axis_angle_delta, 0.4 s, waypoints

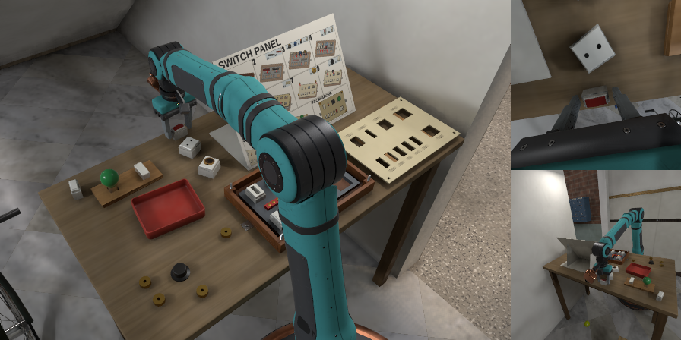R 747 -237 868, 0 0 -100, 18 98 0, 59. Base. Camera -13 387 1710, 42 -55 -72, -78 -62 2

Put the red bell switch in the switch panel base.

position: 0.0 0.0 0.0; rotation: -0.14 -0.99 0.01 0.3; gripper: 3.4
base: 0.0 0.0 0.0
